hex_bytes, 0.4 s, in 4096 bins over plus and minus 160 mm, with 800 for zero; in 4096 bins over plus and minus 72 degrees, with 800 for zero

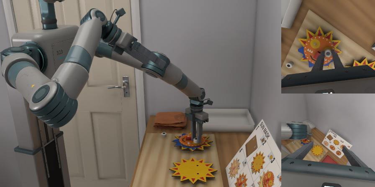R 30 272 1115, 74 63 25, 41 -11 -90, 128. L 255 800 1495, 0 100 0, 55 0 -83, 31. Base. Camera 861, -2 33 94, 100 5 0

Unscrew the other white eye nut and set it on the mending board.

80080080080080080000080B7FA7AF8007FB801CFB800800800
